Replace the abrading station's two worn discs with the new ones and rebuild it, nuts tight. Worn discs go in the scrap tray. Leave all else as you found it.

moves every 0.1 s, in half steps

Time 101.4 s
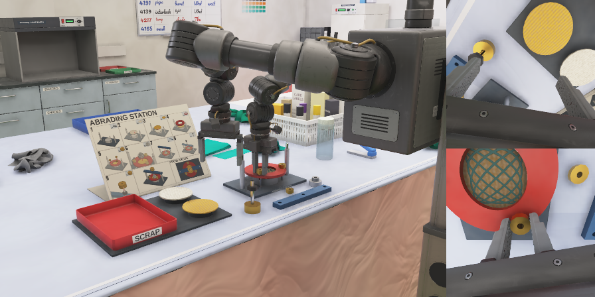C516 R531630637500600500579500438027e585530644 L498605592500600500407500537110e481513539

R501498502500374500500e497498500
R500498503500374500500e496500498
R500498503500374500500e497502500
R500498503500374500500e498504501
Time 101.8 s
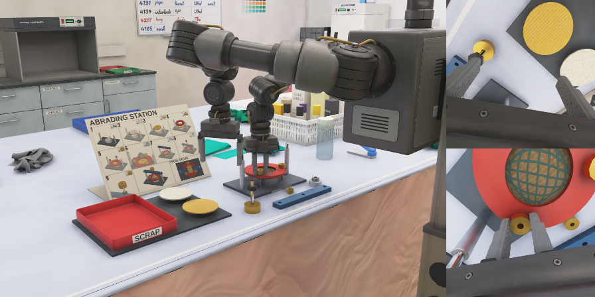C516 R532630637500600500595500531027e585530644 L498605592500600500407500537110e481513539

R500498503500374500500e502498499
R500498503500374500500e502498499
R500498503500374500500e497500500
R500498503500374500500e502498499
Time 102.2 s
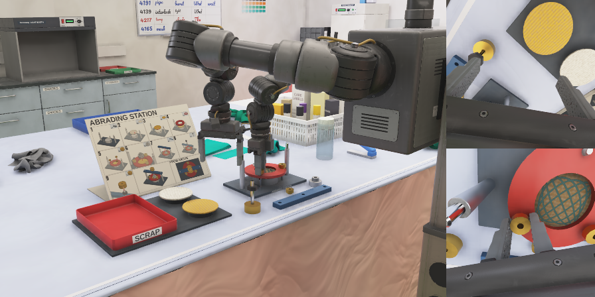C516 R532630638501600500547500588027e585530644 L498605593500600500407500537110e481513539

R498498501500374500500e499500498
R498498501500374500500e499498498
R498498501500376500500e500498500
R498498501500376500500e500498500
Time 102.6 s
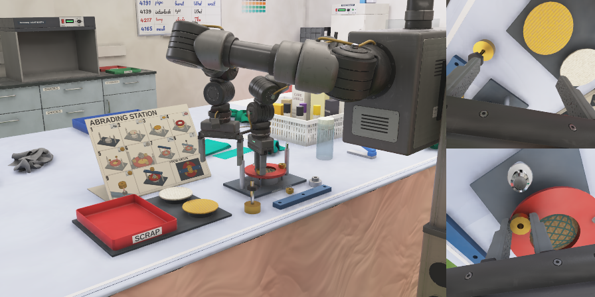C516 R532630638500600501452500588027e585530644 L498606593500600500407500537110e481513539

R498498501498374501500e500494503
R498498501498376501500e500496503
R498498501500374500500e500500500
R498498501500374500500
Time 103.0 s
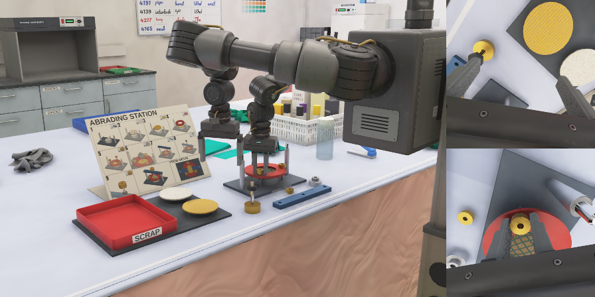C516 R531630638500600500402500521027e585529644 L498606593500600500407500537110e481513539

R500498500500400500500
R500498500500446500500
R500498500500484500510
hold
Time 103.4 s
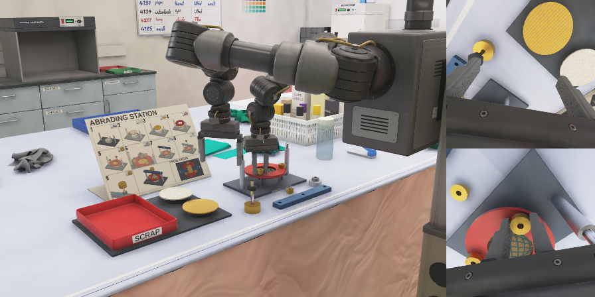C516 R531630638500600500401500486027e585527643 L498606593500600500407500537110e481513539

hold
R500500500500500500500
R500500500500526500500
R500500500500572500500
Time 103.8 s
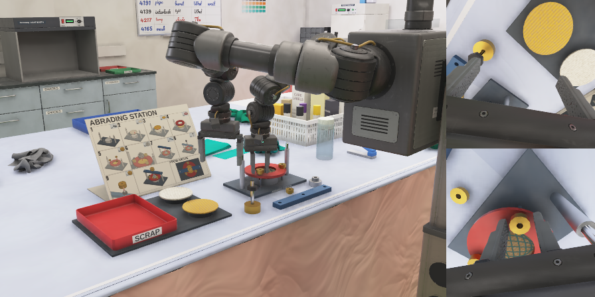C516 R531629638500600500400500491037e585527643 L498605593500600500407500537110e481513539

R500500500500610500500
R502500499500624500500
R502500499500624500500
R501500502500626500500
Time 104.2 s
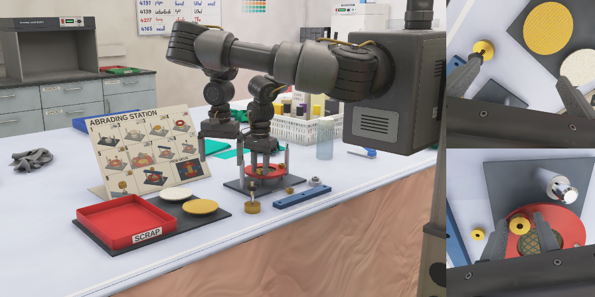C516 R531629638500600500432500574037e586533645 L498606593500600500407500537110e481513539

R500500500500626500500
R502500499500624500500e504520502
R502500499500624500500e500508500
R500500500500624500500e499502498
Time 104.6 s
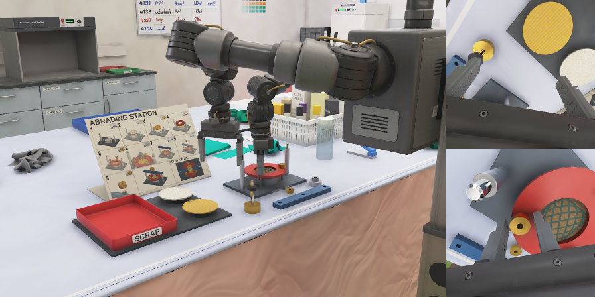C516 R531629638500600500512500599037e587537646 L498605593500600500407500537110e481513539

R500500500502624499500e498502494
R500498500500626500500e497500500
R502500499500626500500e497494500
R500500500500628500500
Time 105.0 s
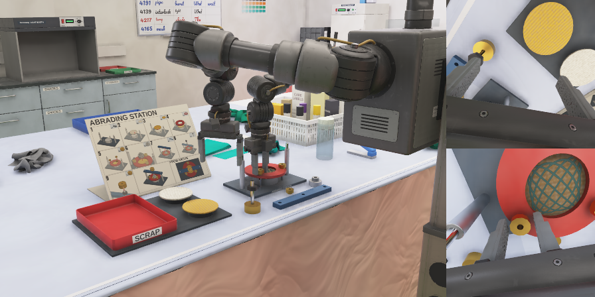C516 R531629638500600500584500554037e587537646 L498606593500600500407500537110e481513539

R500498500500626500500e500500500
R502500499500624500500e501502502
R500500500500624500500e497496500
R502500499500626500500e501502502
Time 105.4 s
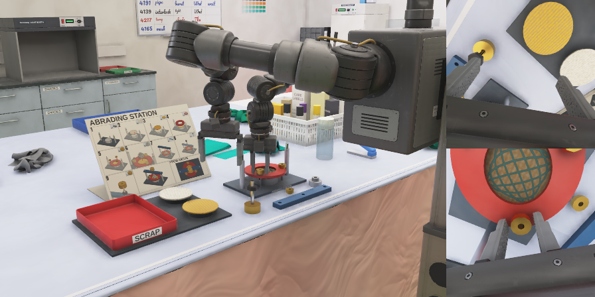C516 R531629638500600500596500471037e587537646 L498605593500600500407500537110e481513539

R500500500500624500500e497500500
R500500500500626500500e497502500
R500500500500626500500e497500500
R502500499500626500500e498498501
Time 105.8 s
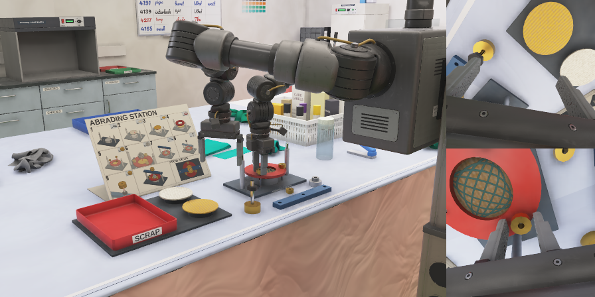C516 R531630638500600500538500408037e587537646 L498606593500600500407500537110e481513539

R500500500500624500500e500498500
R500498500500626500500e500502500
R500500500500600500500
R501500502500552500500
